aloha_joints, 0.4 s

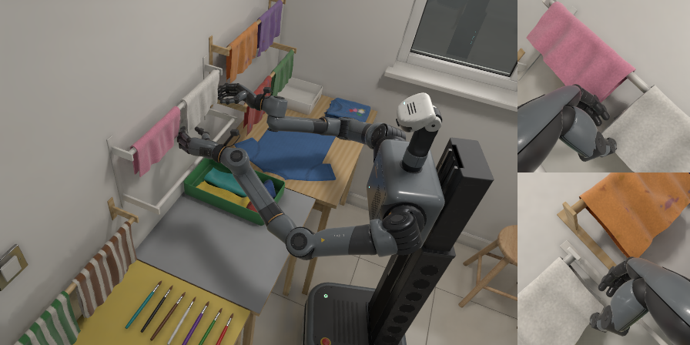R joints 22 56 -13 105 -7 -42 146, 711 -361 408, 90 42 -10, 43 -90 10, 39, tips 17 19 124, 26 75 125, 6 75 124, -15 75 121. L joints 63 12 -46 65 -18 -30 151, 781 -134 401, 51 -86 -9, -86 -50 -10, 32, tips 17 -23 124, 26 -71 125, 6 -71 125, -15 -71 121. Torso joints 617. Base. Camera 465 1039 1346, 4 -73 -68, -99 -12 7
[1.099, 0.216, -0.795, 1.130, -0.311, -0.529, 2.635, 0.33, 0.017, -0.023, 0.124, 0.026, -0.071, 0.125, 0.006, -0.071, 0.125, -0.015, -0.071, 0.121, 0.381, 0.985, -0.235, 1.829, -0.116, -0.740, 2.542, 0.41, 0.017, 0.019, 0.124, 0.026, 0.075, 0.125, 0.006, 0.075, 0.124, -0.015, 0.075, 0.121, 0.617, 0.000, 0.000, 0.000]

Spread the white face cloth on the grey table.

[1.134, 0.180, -0.785, 1.032, -0.333, -0.484, 2.658, 0.33, 0.017, -0.022, 0.124, 0.026, -0.070, 0.124, 0.006, -0.071, 0.125, -0.015, -0.070, 0.121, 0.415, 0.973, -0.249, 1.781, -0.114, -0.722, 2.533, 0.42, 0.017, 0.019, 0.124, 0.026, 0.074, 0.125, 0.006, 0.075, 0.124, -0.015, 0.075, 0.121, 0.618, 0.000, 0.000, 0.000]
